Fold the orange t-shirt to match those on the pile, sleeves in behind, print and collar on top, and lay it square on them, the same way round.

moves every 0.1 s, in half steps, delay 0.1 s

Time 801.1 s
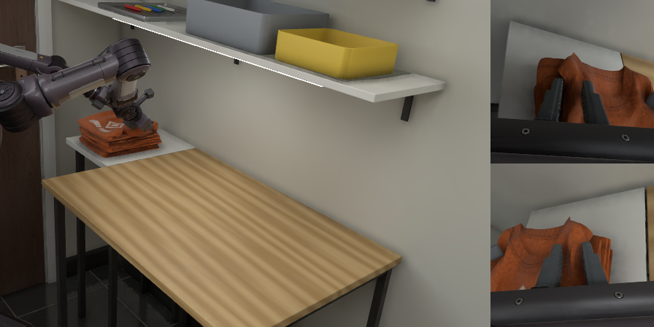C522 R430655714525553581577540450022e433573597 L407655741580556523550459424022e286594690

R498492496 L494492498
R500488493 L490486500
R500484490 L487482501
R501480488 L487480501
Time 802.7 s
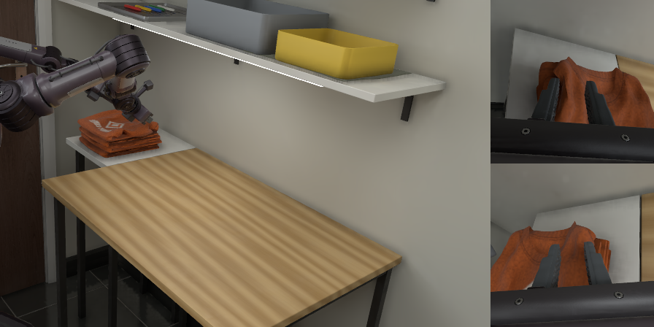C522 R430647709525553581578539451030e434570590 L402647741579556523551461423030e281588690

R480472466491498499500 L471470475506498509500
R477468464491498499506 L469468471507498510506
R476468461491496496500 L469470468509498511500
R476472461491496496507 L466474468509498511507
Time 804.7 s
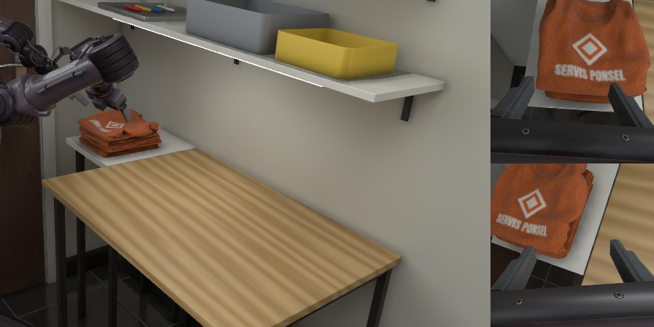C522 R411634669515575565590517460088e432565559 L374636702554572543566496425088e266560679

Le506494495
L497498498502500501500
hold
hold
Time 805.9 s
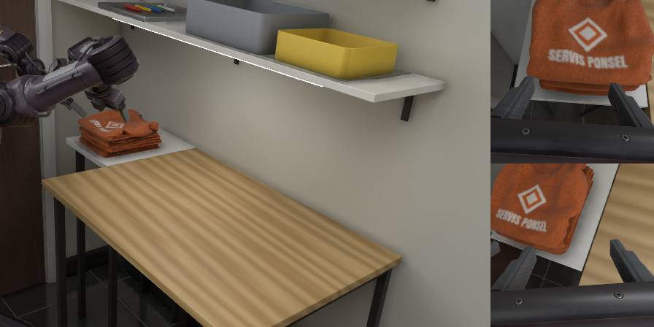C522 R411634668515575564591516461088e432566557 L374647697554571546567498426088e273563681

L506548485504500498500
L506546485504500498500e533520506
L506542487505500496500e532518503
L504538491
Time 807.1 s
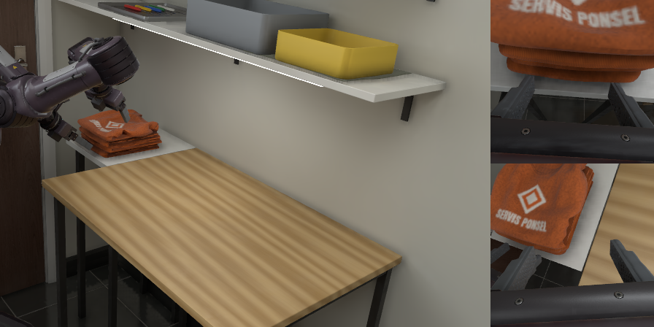C522 R411634668515575564591516461088e432566557 L380671693557565551567499426088e288575684

L507502507
L509500509
L509500509
L507498507
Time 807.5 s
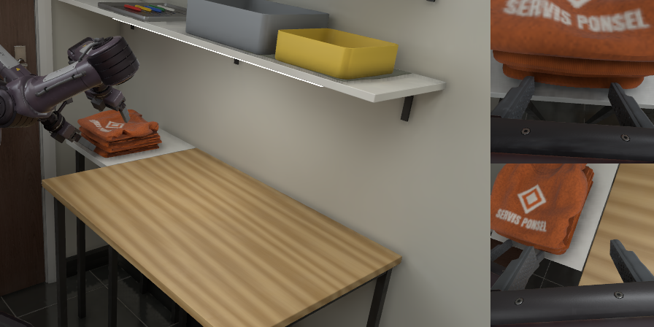C522 R411634668515575564591516461088e432566557 L382672695557564551567500426088e289577684

L507498507
L509498509
L510498510e510500497
L510498510e512500496
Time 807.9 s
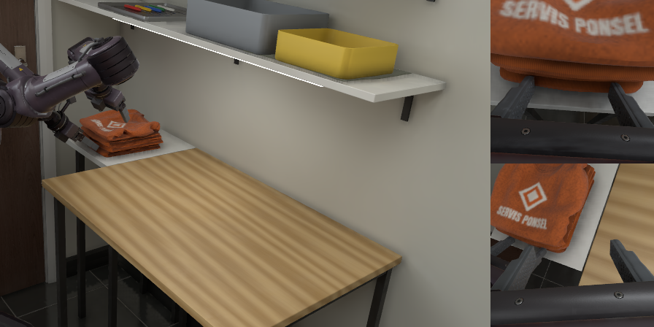C522 R411634668515575564591516461088e432566557 L385672697557565551567500426088e291577684

L510498510
L509498511
L509498511
L509498509
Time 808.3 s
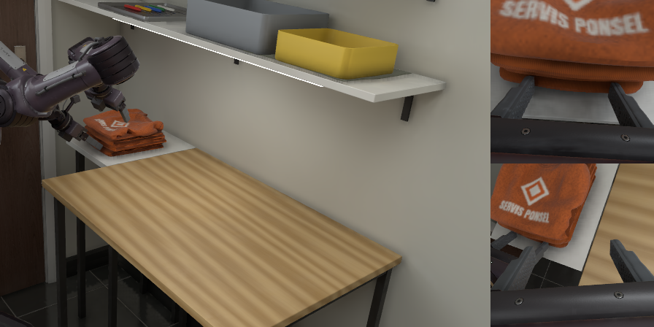C522 R411634668515575564591516461088e432566558 L387672700557564551567500426088e292577684

L508498506
L508498506
L507498507
L505498506
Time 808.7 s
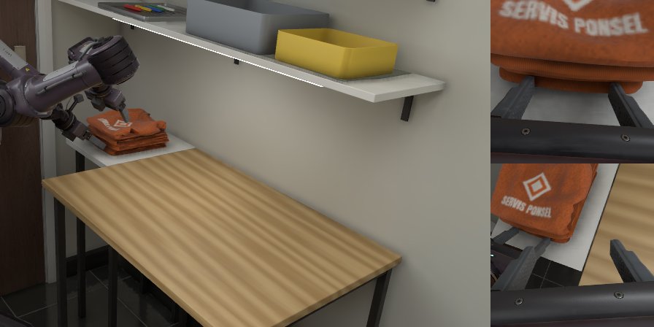C522 R411634668515575564591516461088e432566558 L389672702557564551567500426088e293578683

L504500505
L504500505
hold
L500498500
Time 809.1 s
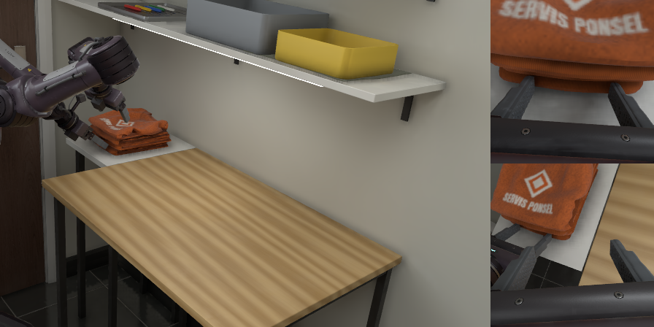C522 R411634668515575564591516461088e432566558 L391672703557564551567500426088e293579683

hold
hold
L493496495
L487492491
L482488484501500498500
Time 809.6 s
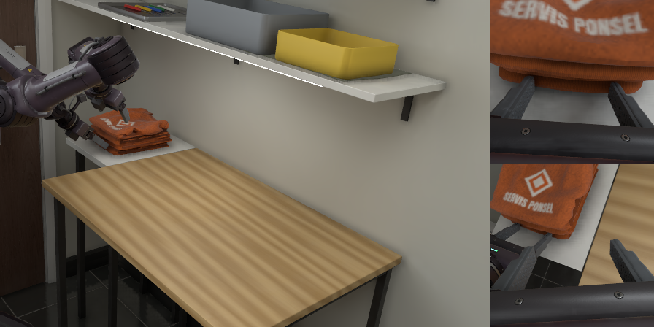C522 R411634668515575564591516461088e432566557 L390672702557564551567500426088e293578683

L478486482
L477486484503500500500
L479484488503500500500
L484478491502500497500
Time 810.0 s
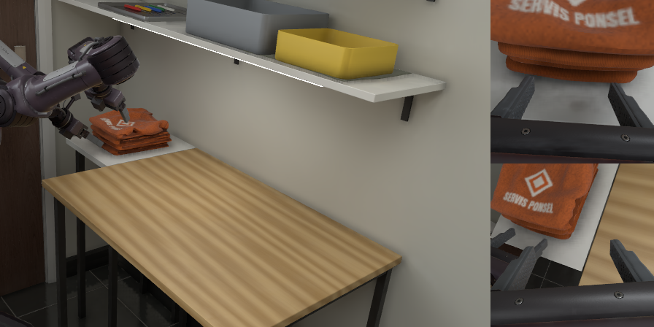C522 R411634668515575564591516461088e432566557 L386669699557563552567500426088e290575684

L489474495502500497503
L490468497502500497500e487480494
L488460499503500495504
L488454499506500495500
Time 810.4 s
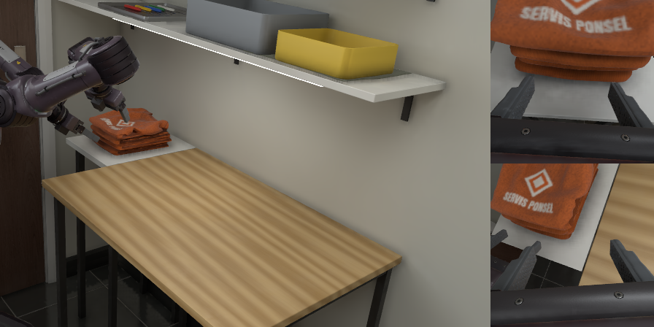C522 R411634668515575564591516461088e432566557 L384664698559561553567500426092e287573683

L488450499506500495500
L488446499505500493500
L490444500506500492504
L490442500506500492500e477474491
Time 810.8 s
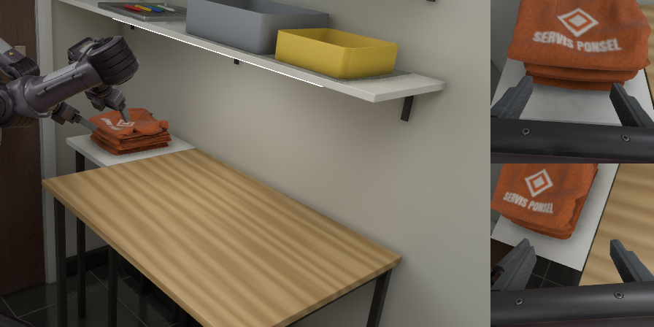C522 R411634668515575564591516461088e432566557 L382652698562556555567500425096e280566682

L490442500507500493500e476472488
L490444500506500495500e478478489
L490448500505500493500e477482491
L492450501505500493500
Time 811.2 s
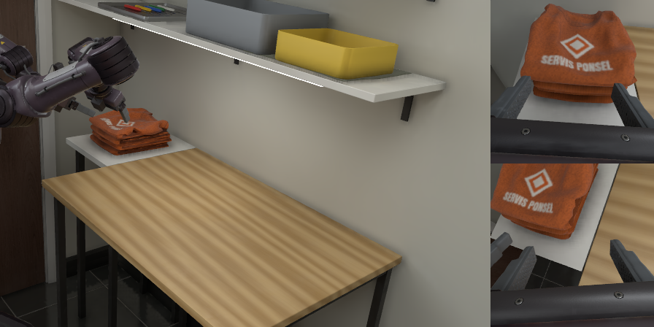C522 R411634668515575564591516461088e432566557 L380639698565550558567500425096e274560679

L492456501505500493503
L493462500505500496500
L496468499505500496500
L496476499
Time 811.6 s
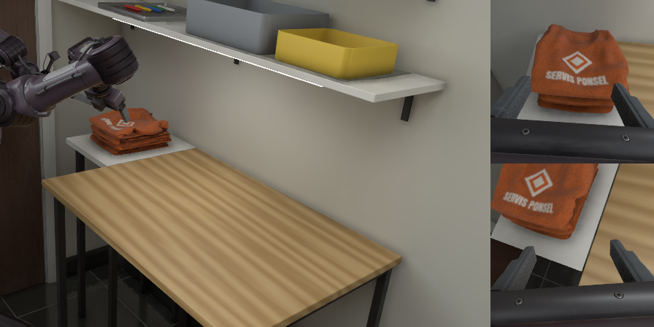C522 R411634668515575564591516461088e432566558 L379630699567545559566500425096e270558677

L494484501
hold
L497498498501500498500
hold
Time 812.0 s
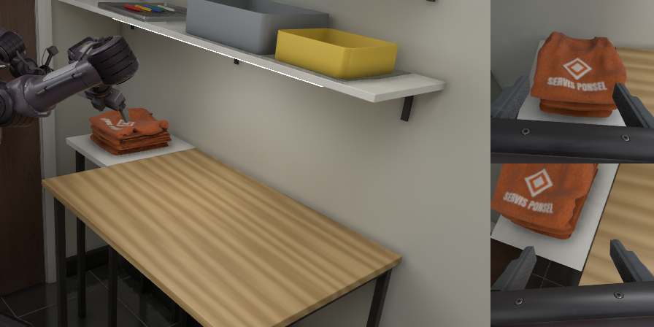C522 R411634668515575564591516461088e432566557 L378628699567544560567500425099e269557677

hold
hold
hold
hold
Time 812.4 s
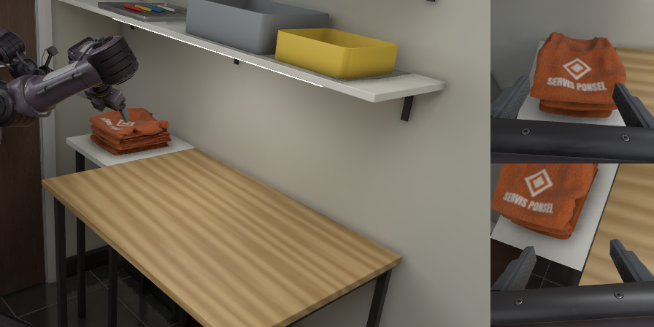C522 R411634668515575564591516461088e432566557 L378628699567544560567500425099e269557677

hold
hold
hold
hold
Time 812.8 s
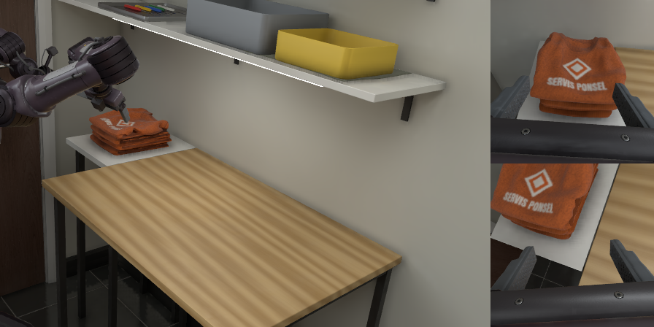C522 R411634668515575564591516461088e432566557 L378628699567544560567500425099e269557677

hold
hold
hold
hold
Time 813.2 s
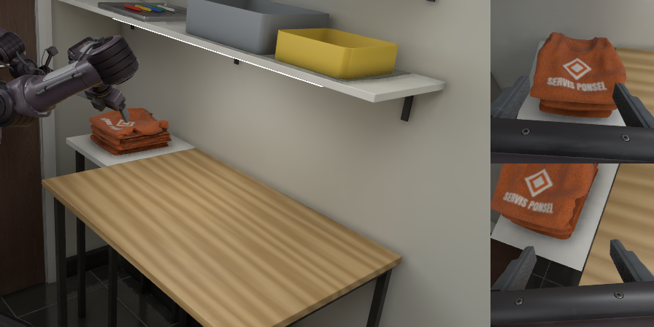C522 R411634668515575564591516461088e432566557 L378628699567544560567500425099e269557677

done
